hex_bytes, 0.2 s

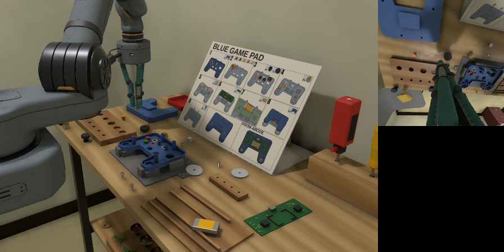R -166 394 1067, 0 100 1, 100 0 -2, 12. Base. Camera 486, 0 41 91, 100 0 0

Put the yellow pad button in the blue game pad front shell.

5E79157D07E8805918EEC800800800
